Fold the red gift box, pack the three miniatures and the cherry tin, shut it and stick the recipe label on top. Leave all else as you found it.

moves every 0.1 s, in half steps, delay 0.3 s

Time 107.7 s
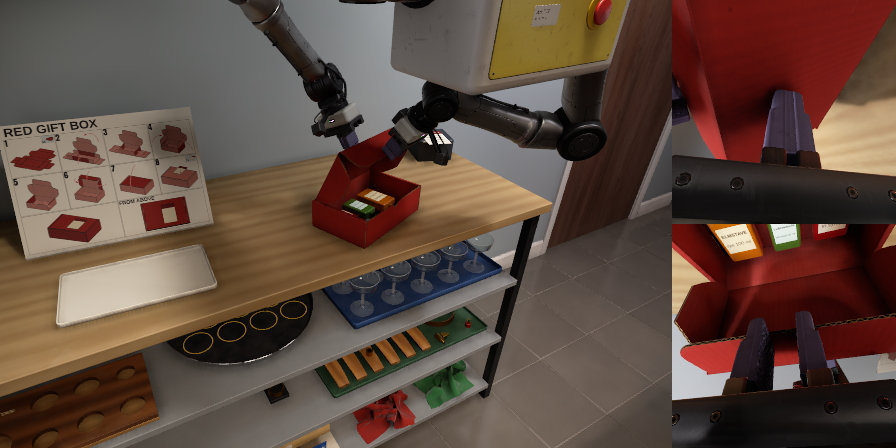C532 R536610508454581536437500422022e637589495 L515612517543590488429542557000e457510484

hold
R496502502
hold
hold
hold
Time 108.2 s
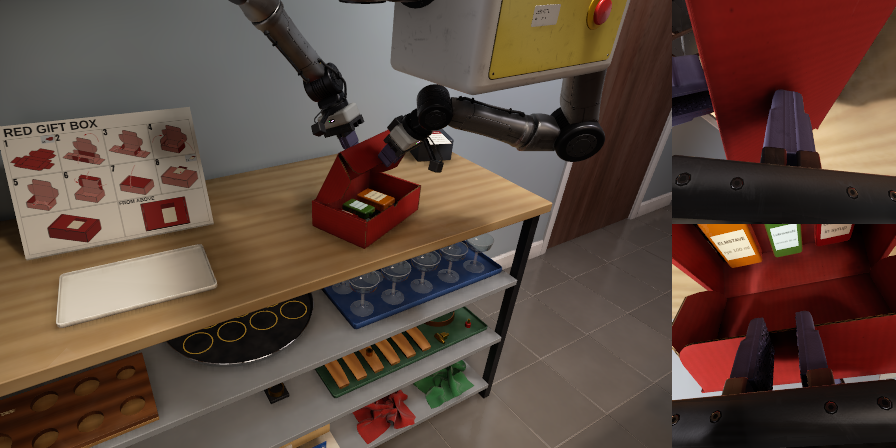C532 R534613509454581536437500422022e636589495 L515612517543589488429542557000e457510484

R505516496e509496500 L511508490
R514532487e519496493 L520518482
R523546478e525496483 L530528475
R526556476 L534536470
R525560479 L536544469
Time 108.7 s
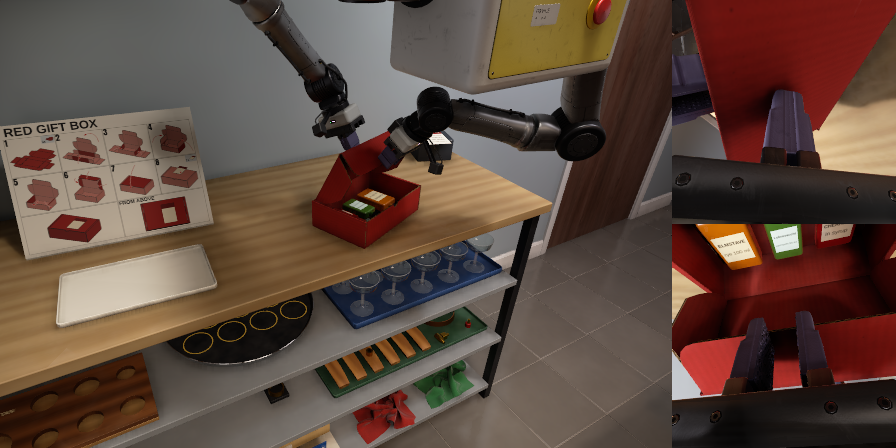C532 R535616508454581537437500422022e638589494 L516613516543590488429542557000e458510484

R517558485 L528542475
R513560489 L524542480
R509558491 L520542482
R505536496 L514536487
R504510500 L510530489
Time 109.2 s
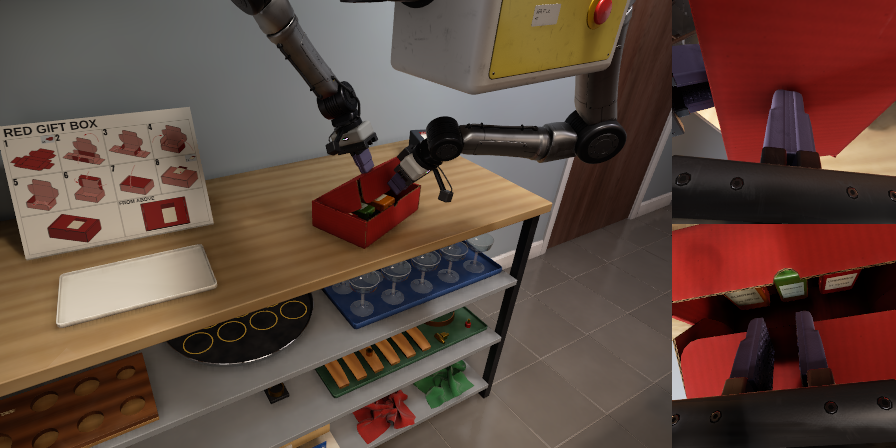C532 R541632502454581536437500422022e644588488 L524623509543589488429542557000e464516487

R522486500e522488509 L507530492
R542470500e544478512 L507530492
R554464501e554472510 L505528493
R556466506504500498500e554468512 L505526496
R554476547518496487500e537470531 L505524496
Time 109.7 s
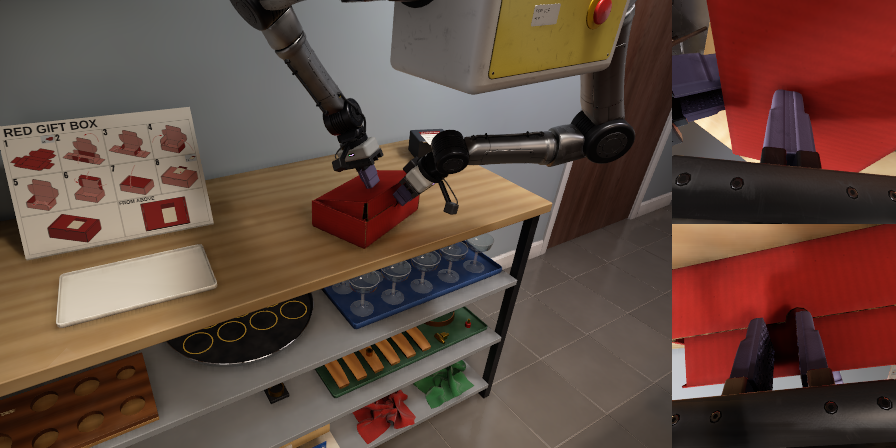C532 R546635502454581536437500422022e647587487 L527631507543589488429542557000e467522488

R549484594534492475500e520474550 L503518496
R548486619543490469500e512474557 L501514497
R548486619544490468500e511472555 L501510497
R547484617544490468500e509470551 L501510497
R546482615543492469500e509470547
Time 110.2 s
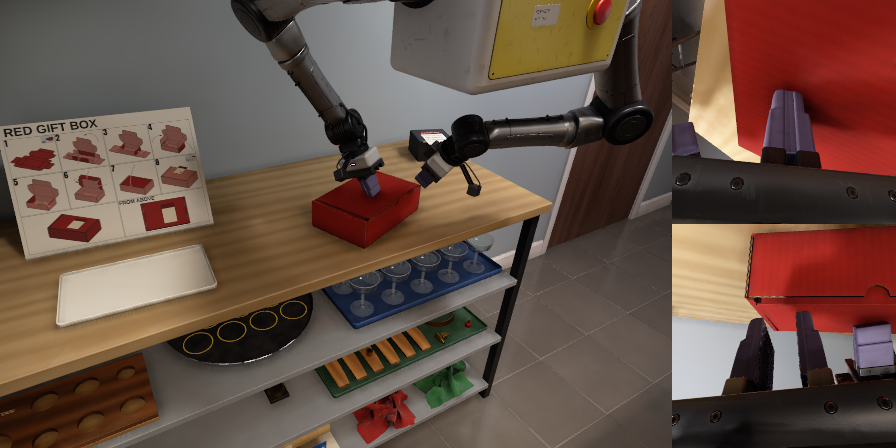C532 R561627519464578552443526422022e658578498 L528636506543589488430542557000e469527487

R549484616542492467500 L501502497
R546484615542490467500 L499496498498502501500
R546484613543490469500 L486478494494520510500
R546488611543490469500 L471460490488536517500
R547502608543490469500e498482528 L457454489488536517500
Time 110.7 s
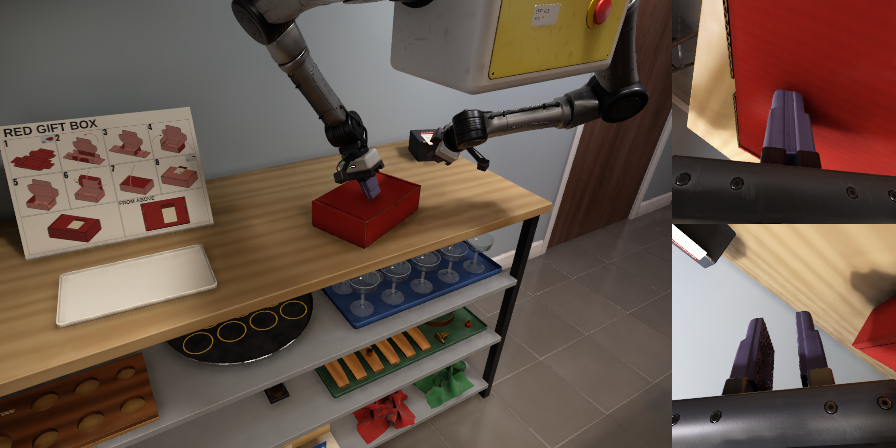C532 R574623551480560578466570437022e661569510 L528637506543589487430542557000e469528487

R547520597543490469500e488494521 L448456483491528513500
R542540584538492473500 L433460477495516509500
R533554573533492475500 L427462473497506504500e444458476
R519552562521494483500 L424462472498502501500e435466467
R506544555512498492500 L431466476e435468462
